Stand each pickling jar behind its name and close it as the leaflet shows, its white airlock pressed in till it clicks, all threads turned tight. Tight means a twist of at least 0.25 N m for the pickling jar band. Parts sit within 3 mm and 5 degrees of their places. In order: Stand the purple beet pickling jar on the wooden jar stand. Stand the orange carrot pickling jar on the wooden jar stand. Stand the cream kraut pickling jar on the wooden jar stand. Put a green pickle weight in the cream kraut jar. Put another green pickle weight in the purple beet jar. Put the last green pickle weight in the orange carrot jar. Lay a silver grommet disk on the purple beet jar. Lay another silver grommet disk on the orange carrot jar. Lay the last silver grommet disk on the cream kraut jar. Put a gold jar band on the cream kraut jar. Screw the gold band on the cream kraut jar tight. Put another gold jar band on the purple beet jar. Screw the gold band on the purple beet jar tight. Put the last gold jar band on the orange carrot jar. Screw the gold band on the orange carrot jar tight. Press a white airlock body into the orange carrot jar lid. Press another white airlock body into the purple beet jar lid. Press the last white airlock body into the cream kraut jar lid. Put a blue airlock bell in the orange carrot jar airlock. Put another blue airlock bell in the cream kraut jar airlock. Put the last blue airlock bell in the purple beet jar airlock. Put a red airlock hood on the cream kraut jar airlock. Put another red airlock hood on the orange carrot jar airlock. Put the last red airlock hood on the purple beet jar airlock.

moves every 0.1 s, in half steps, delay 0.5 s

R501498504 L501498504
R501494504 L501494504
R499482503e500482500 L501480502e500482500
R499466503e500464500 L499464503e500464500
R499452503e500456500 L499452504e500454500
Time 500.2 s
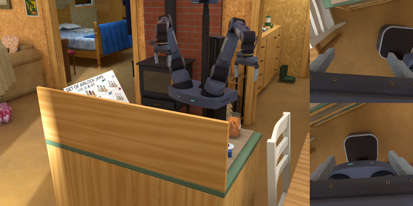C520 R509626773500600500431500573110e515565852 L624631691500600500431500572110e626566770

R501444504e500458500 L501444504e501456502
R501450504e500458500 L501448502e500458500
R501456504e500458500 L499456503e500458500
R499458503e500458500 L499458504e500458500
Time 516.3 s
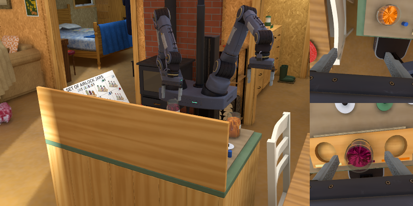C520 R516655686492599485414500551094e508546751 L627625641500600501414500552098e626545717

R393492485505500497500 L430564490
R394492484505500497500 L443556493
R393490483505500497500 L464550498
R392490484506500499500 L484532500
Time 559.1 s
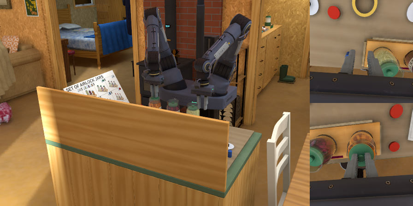C520 R495658702500600500415500552014e495546760 L558657648500600500414500551025e611554685

hold
R501500502500500500511
hold
hold
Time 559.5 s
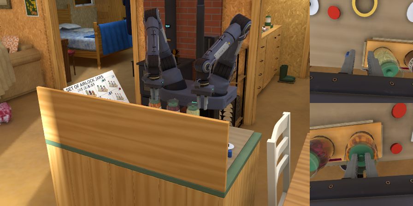C520 R494663702500600500415500552014e495547756 L558657648500600500414500551025e611554685

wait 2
R499498503
R499484503
R499458503
R504440491
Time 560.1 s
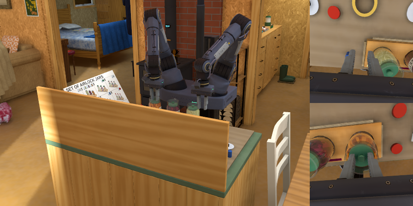C520 R495663702500600500415500552025e495547756 L558657648500600500414500551025e611554685

R507434475
R513460451
R520506426
R526538409
R526548404
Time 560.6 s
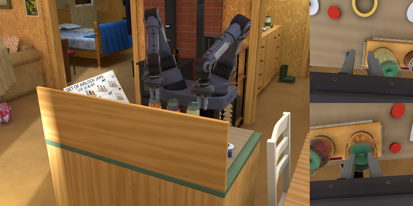C520 R494659702500600500415500552025e495546759 L558657648500600500414500551025e611554685

R526550404
R525550407
R524548405
R524548405
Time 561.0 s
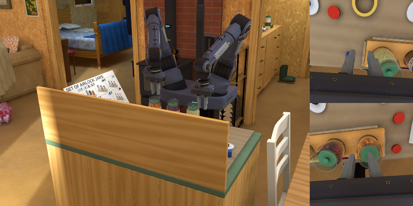C520 R497652692500600500415500552025e496547755 L558657648500600500414500551025e611554685

R525554410
R522564418
R516566440
R507562468
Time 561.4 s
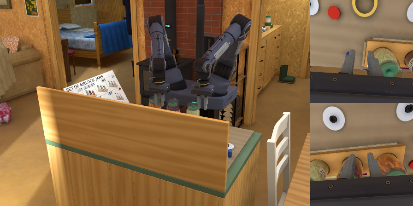C520 R502661674500600501415500552025e501557734 L558657648500600500414500551025e611554685

R501544490
R498522501
R499504503498498501500
hold
